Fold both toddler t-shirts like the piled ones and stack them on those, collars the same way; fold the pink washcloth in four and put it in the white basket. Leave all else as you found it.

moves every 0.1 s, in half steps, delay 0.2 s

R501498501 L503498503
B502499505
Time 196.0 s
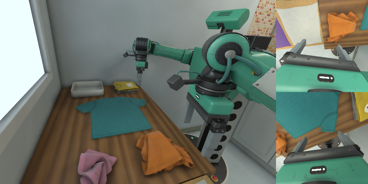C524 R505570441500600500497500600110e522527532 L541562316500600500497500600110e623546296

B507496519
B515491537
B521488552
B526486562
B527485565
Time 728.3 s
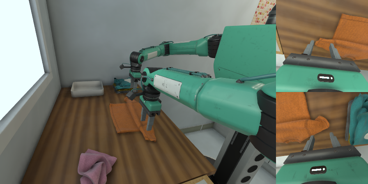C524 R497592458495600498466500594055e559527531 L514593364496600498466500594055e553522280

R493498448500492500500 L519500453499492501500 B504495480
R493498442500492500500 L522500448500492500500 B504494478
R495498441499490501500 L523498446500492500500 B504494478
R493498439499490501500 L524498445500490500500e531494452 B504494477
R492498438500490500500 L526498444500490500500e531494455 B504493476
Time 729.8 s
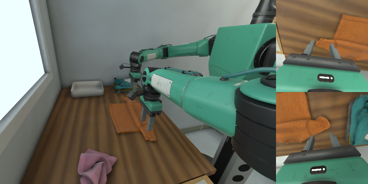C524 R497591458495600498466500594055e556534533 L515593363496600498466500594055e543520276

R496500465500494500500 L513500468500494500500e521492476 B503497486
R497498472500496500500 L510498473 B502497489
R499498476 L511498480500496500500 B502497491
R502498484500498500500 L509498486 B501498493
R501498493 L506498492 B501499496
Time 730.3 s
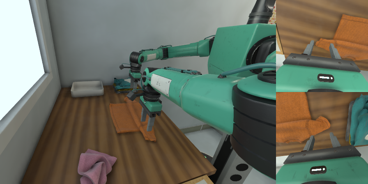C524 R497591458495600498466500594055e556535532 L515593363496600498466500594055e541519276

R501498496
hold
hold
R501498501
hold
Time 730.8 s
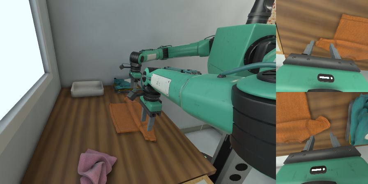C524 R497591458495600498466500594055e556536532 L515593363496600498466500594055e541519276

hold
R503498497500500500505 L499498504500500500504
R513498482 L484498521
R521500462500500503506 L467498541501500499506
R530502448499500504500 L453500555
R533502439499500504507 L447500560500500497508
R536502437499500504500 L444502566
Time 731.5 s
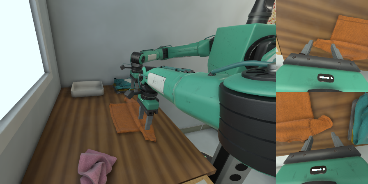C524 R500592451494600498466500594066e555537530 L508593370497600499466500594065e535520283

R536502434499500504509 L442502569501500499508e451504573
R537504432499500504500 L440504570503500497500
R536508434497500506508 L442506566503500497509
R534510438497500506500 L444510563501502499500
R531510444497500506509e485512467 L450510558501502499508
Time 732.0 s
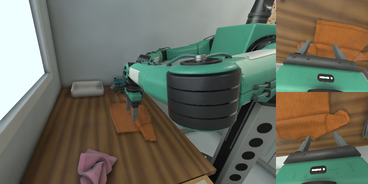C524 R508593435491600497466499594089e550541521 L494594386499600500466500594090e523522302

R527512448497500506500 L456510552501500499500
R524514456499500504509 L463512542501500499509
R519514465499500504500 L471514534503500497500
R514516472497500506500 L477516525503500497503
R510520482 L484518515
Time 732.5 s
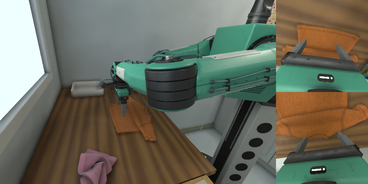C524 R515597422486599496466499594108e547545513 L482598400502600500467500594107e518525316

R506522489 L490520510500500500500e496510521
R504524493 L494524506e497508517
R504528493 L494530503
R503530494 L497532500
R503532497 L499532501
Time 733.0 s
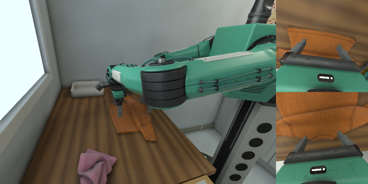C524 R517603418484599495467500594108e547549510 L478604403503600501467500594110e517528321

R501528499 L500528503
R500524500 L501524501
L503514500
R503504500
R503498500
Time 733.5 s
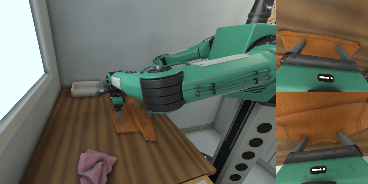C524 R517611417484599495467500594108e549552510 L477612403503600501467500594110e517532322

hold
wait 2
R501498501 L501496501
L500496503
R501498501
hold
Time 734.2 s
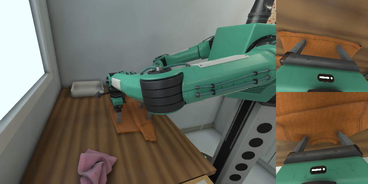C524 R517610417484599494467500594108e549552510 L477612403503600501467500594110e517532323

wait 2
R501500501 L503500500
R501502501 L503502500
R501504501 L503504500
R500504500
R500504500 L501504501
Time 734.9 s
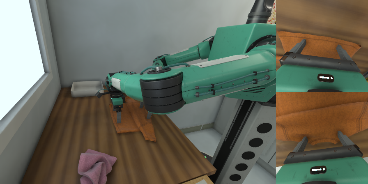C524 R517611417484599494467500594108e549553510 L477612403503600501467500594110e517532323

R503504500 L501504501
L503504500
L503504500
L499504499
R508504503 L494504497
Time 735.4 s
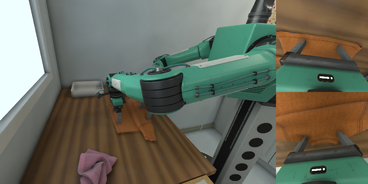C524 R517611417484599494467500594107e549553510 L477613403503600501467500594110e517533323

R513506504 L489504494
R514506506 L486504494
R514506506 L486504494
R514506506 L486504494
R516506504 L486504494
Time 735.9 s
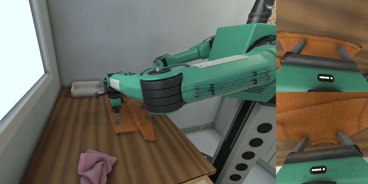C524 R519611418484598494467500594108e550553511 L474613402503600501467500594110e517533324

R516508504 L486504494
R516508504 L486504494
R516506504 L486504494
R514506506 L486504494
R514508506 L487504493
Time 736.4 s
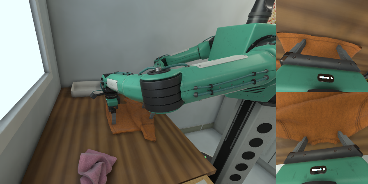C524 R521611419484598494467500594108e551554512 L470613401503600501467500594110e517533325

R516508507 L487504493
R517506506 L486504494
R516508504 L487504496
R516508504 L486504494
R516506504 L487504493
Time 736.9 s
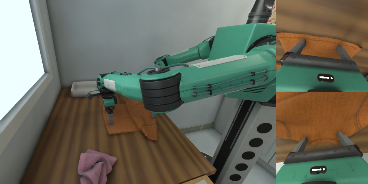C524 R524611420484598494467500594108e552554514 L467613400503600501467500594110e517533326

R516506504 L487504493
R514508506500500500500 L487504493
R516508507 L487504493
R517506506 L486504494
R516508504 L486504494
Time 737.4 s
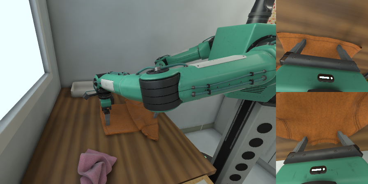C524 R527611421483598494467500594108e553555515 L463613398503600501467500594110e517533327

R514508506 L487504496
R514506506 L487504493
R513506504 L490504496
hold
hold
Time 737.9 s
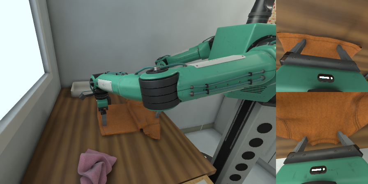C524 R530611422483598494467500594108e554555516 L459613397503600501467500594110e517533328

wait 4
R507506501 L500504497
L497504497
R508504503 L496504496
R508504503 L494504497
R508506503 L493504496
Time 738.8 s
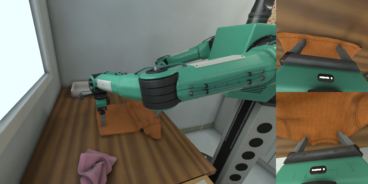C524 R531611422483598494467500594108e554555517 L458613397503600501467500594110e516533329

R507506501 L493504496
R507506501
hold
L501504499
hold
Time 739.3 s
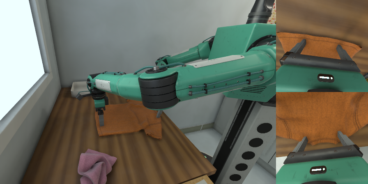C524 R531611422483598494467500594108e554556517 L457613396503600501467500594110e516534330

hold
R504498501501500499500 L501498499
R504492501 L501490499500500503500
R501484499501500499500 L501484499
R501478499501500496497 L504478499499500504493
R503476500501498496497 L504474499499500504495
R500478503503494497488 L503476503500500506485
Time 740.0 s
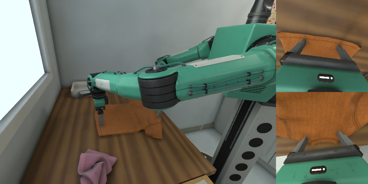C524 R532609422484599495467500594108e553554517 L456611396502600501467500594110e516532328

R494476508501492496500 L500476506500500506500
R487476515503490494489 L499476510497500506488
R480476525503488494500 L498476516497500506500
R474476534503486494488 L498478521499500507488
R466478542504486493500 L497478525499500507500
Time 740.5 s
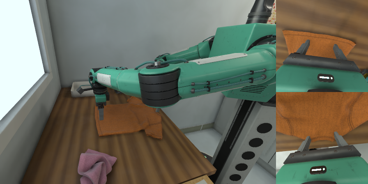C524 R530603425489599496460500592082e552550519 L456605397497600499467500594082e516529328

R457478551504486493489 L494478531497500506489
R452478559503488494500 L494480534497500506500
R450482563503488494490 L495482538497500506490
R446482565504488496500 L494482540499500507500e493488541
R444484566504488496492 L493482541499500507492
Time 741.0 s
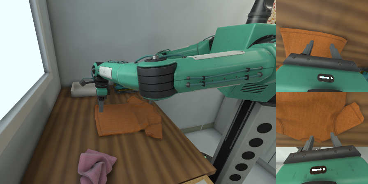C524 R517597439496600498449500586049e554542527 L454600406491600497467500594049e514527334

R446486565501490496500 L493486538
R446488565501492496494e506472520 L494488540499500504494
R452488556503492497500e501476513 L494490534499500504500
R459490546503492497500 L496492527499500504500
R477494528 L498496516
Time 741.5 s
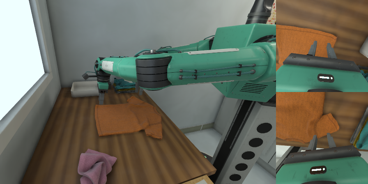C524 R504594455500600499442500581035e556535532 L452597416487599496467500594035e513525344

R493496510
hold
hold
hold
hold
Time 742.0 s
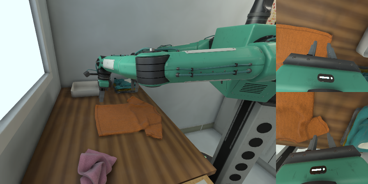C524 R500593460501600500439500579035e556534533 L451596419485599495467500594035e513525346

R501500496 L503498497
hold
hold
hold
R500504500500496500500 L497504506
R497512500499492499500 L491512511497500500497
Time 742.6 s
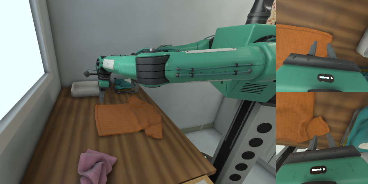C524 R500594459501600500439500579035e556534533 L451596419485599495467500594035e513525346

R494518500497490497500 L486518517496500499500
R493520501497490497500 L483520517496500499500
R494522500496488499500 L483522517496500499500
R494524500496486499497 L486522514494500500500
R496526499497484497500 L487522513
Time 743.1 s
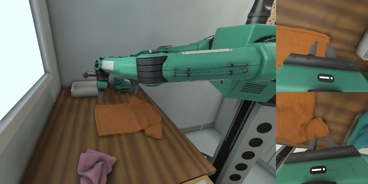C524 R498598460503600498433503575035e556537532 L448600422487599492467503594032e514527357

R496528499497484497500 L490524510496500499497
R499526499499488499500 L494524503
R499524499497494500500 L499524501497500500500
R499522499 L500520497
R501522499500498500500 L501518499
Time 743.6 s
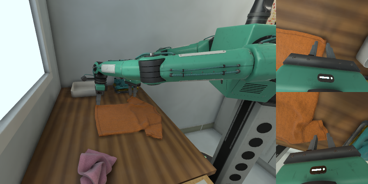C524 R497605460505600496425506566032e556540530 L444607425488599489467507594029e517531368

R501518499 L501516499
R501514499 L501512499
R501508499 L503504497
R501502499 L503500497
hold
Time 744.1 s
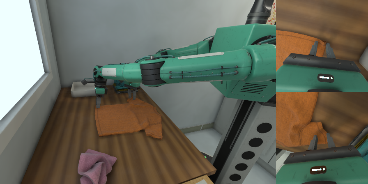C524 R496611460505600496424507565032e556542530 L444612425488599488467507594029e518534370

hold
hold
hold
L504496499
L506494497
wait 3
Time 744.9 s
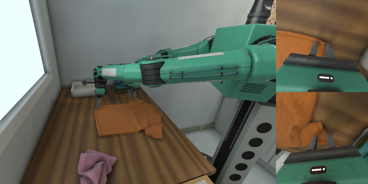C524 R496611460505600496424507565032e556542530 L444612425488599488467507594029e518534370

L503498497
R501500499 L503500497
R503502497 L501504496
R503504497 L501504496
R501506499 L503504497
R501506499 L503504497
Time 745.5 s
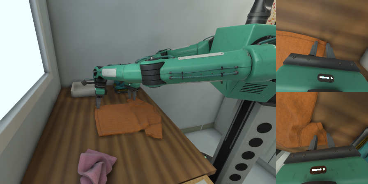C524 R496611460505600496424507565032e556543529 L444612425488599488467507594029e518534370

hold
L503506497
R501506499500500500494 L503506497500500500494
hold
R501504499 L503504497
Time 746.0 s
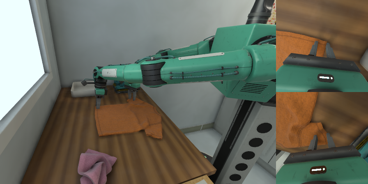C524 R496611460504600496424506565029e556543529 L444612425487599488467507594023e518534371

R504504499
R504504499499500499495 L503504497500500500495
hold
R501504499501500499494 L503504497500502500495
R501504499501500499500
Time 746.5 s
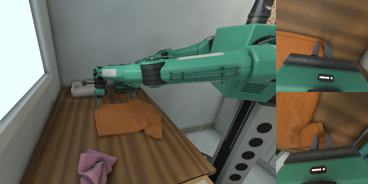C524 R496611460504600495424506565022e556543530 L444612425488599489467507594019e518534371

R503504497500500500494 L503504497500500500496
hold
R503504500499500499497 L503504497500500500497
hold
L504504499500500500495
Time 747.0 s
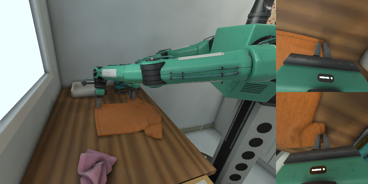C524 R496611460505600495424507565005e556543529 L444612425488599488467507594005e518535371

hold
L504506499
hold
L504504499
R501506499
hold
R503504500
hold
L504506499
hold
L504504499
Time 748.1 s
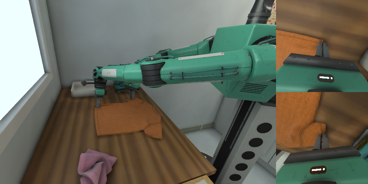C524 R496611460505600495424507565005e556543529 L444612425487599488467507594003e518535371

hold
hold
hold
L504506499
hold
L504504499
hold
R503506500
hold
R503504500 L504506499
hold
hold
L504504499
hold
hold
hold
L504506499
hold
L504504499
R501506499
hold
L504506499
R503504500
hold
hold
L504504499
hold
hold
hold
hold
L504506499
hold
R501506499 L504504499
hold
hold
R503504500 L504506499
hold
hold
hold
L504504499
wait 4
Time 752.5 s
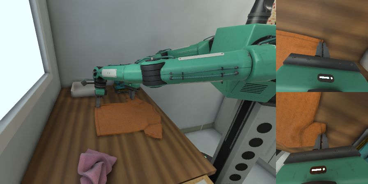C524 R496611460505600495424507565005e556543529 L444612425488599488467507594003e518535371

hold
R503500497
R503498497
R503494497503502500495 L504502499
R503486494503506500500 L504500499501500501500
R504482490503510503500 L504496499506500503500
R507476484504514504500 L504492496508500503500
R511470477504516504500 L504488493508500503500
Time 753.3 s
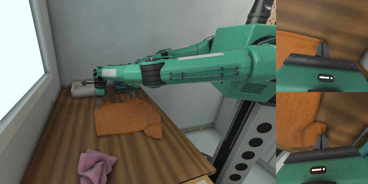C524 R497609459504600496427506568003e556542529 L444612425487599489467506594003e518535368

R514466469504518504500 L506484489508500503500
R517466466506520506500 L507482487510500504500
R519470462508522506500 L506484486511500503500
R519472459508524506500 L506486486513500504500
R519476456511526506500 L506490483513500504500
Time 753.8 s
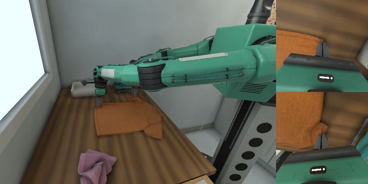C524 R501601450499600502441498581003e553540527 L445609423484599499467496594003e515533356

R522476451511526506500 L507490482513500504500
R523480449513526507500e471494456 L509492480513500504500
R522486448511528509500 L509494480513500504500
R522494448511528506500 L510496482513500504500
R522504448511528503500 L509500483513500504500
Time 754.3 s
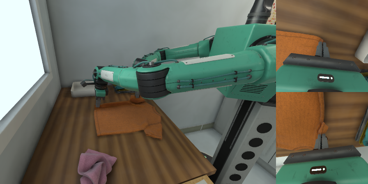C524 R505596439495599512461487591003e546540517 L446607418480598509467485593003e515534342

R520514449511528503500 L506502483513500504500
R520520452510528504500 L506504483513500504500
R520522458510528504500e485516445 L507504484513500504500
R517522463508526503500e483502449 L507504487510500504500
R514522469507522501500e482490456 L507504490508500503500
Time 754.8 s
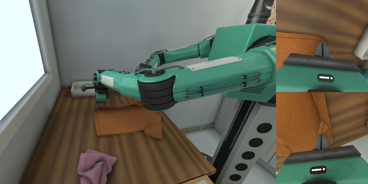C524 R510600426497597523486477596003e541544502 L448608414476595520468473591003e517537331

R511522475507518501500e488496462 L506504494507500501500
R509522480506516500500e493508465 L504506493504500501500
R509520483506516500500 L503504494504500501500
R507518487506514500500 L504504496504500501500
R506516492504512501500 L504504496
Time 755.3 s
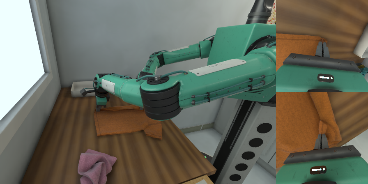C524 R513607419501595530504470595003e539544492 L448610412475593526469467589003e518539326

R503508494 L504502499501500501500
hold
R501498501500500500500
hold
hold
hold
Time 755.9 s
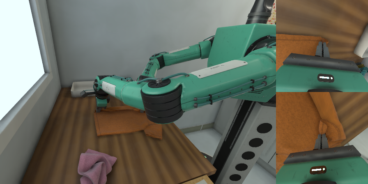C524 R513609418502595531508469595003e539546489 L449611411474593527469466589003e519539324

L501498501
R501498504 L500500503
hold
L503498503
hold
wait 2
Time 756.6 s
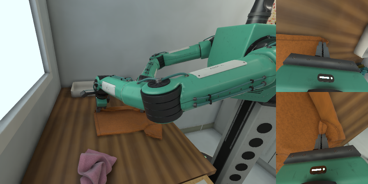C524 R513609418502595531508469595003e539546489 L449611412474593527469466589003e519539325

hold
R501498499494500500500 L504496493494500497500e496488507
R503498497490500501500 L506494486489500497500
R504498499487500501500 L507490487484500496500
R506500497487500501510 L507494490483500494510
R503500497484500501504 L504496493483500494504
R503500497482500501505 L504500496482500493496
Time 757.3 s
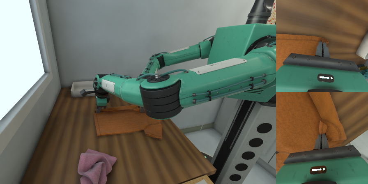C524 R513609418502597523508476597005e540547493 L449610409477596517468476591013e517536327

R504500499479498501500 L504498499479500493500
R507500499476496501509 L503498500477500491506
R507500499476496501500 L504500501477500491500
R506500497477498500500 L504500501479500493500
R503500497482498501500 L503500497482500496500
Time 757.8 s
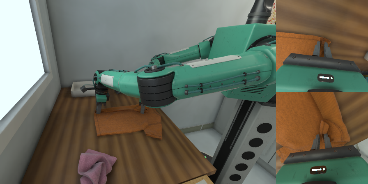C524 R514609417500600505506495600016e544550502 L450610408484599499467495594014e515533337

R503500494487498501500 L503500494487500496500
R504500490490498501500 L504500490492500497500
R506500486492498500500 L507498487493500499500
R507500484494498500500 L507498484493500499500
R507500482493498501500 L509498483493500499500
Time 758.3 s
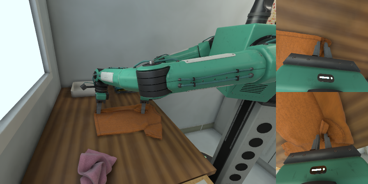C524 R514609415500600493504507600016e547553506 L450611407487599489467507594014e515532343

R507500479493498501500 L509500483494500497500
R507500479492498500500e499502493 L509500483494500497500
R507500479493498499500 L510498482492500497500
R506498480494498500500 L509498480
R506498480496498501500 L509498483496500499500
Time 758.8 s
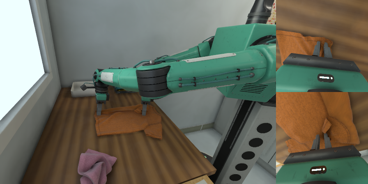C524 R516610410500599487502513599016e547554505 L452611403489598483467513594014e515532342

R507498482 L507498484
R507498482 L507496484
R506496480 L507496482
R506492477503502500500 L509492480503500500500e502492476
R506486475504504499500 L509486480504500501500
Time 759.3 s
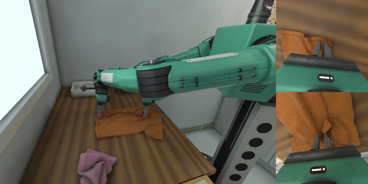C524 R517609405500599484501516599016e546555502 L454610398490598480467516593014e515531338

R509478472506506500500 L510476479506500503500
R510472470506506500500 L510470476506500503500
R510470468506506500500 L512468472506500503500
R510470465506506500504 L512472472506500503503
R512474466508506500500 L512476472507500501500
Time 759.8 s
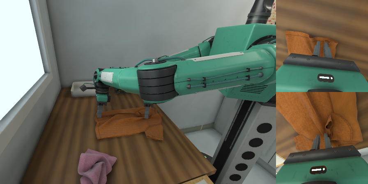C524 R519605398500599489505511599016e543553493 L455606392488598484467511594014e516528327

R514480466508506500504 L513480470507500501503
R514484463507506499500 L514482469507500501500
R514484463507506499503 L516482468508500503503
R516482462508506500500 L514484466508500503500e516488451
R517484461508506500503e489484446 L516484465508500503503e516490453
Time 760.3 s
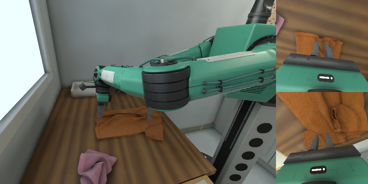C524 R522599389500600495511505599027e539551480 L458601384487599491467504594023e519526313

R517486458508506500500 L516484465508500503500
R517486458508506500503 L516488462508500503503
R519488456510506499500 L517490461508500503500
R517490458507506499500 L519490462506500503500
R511494475 L513492476504500501500
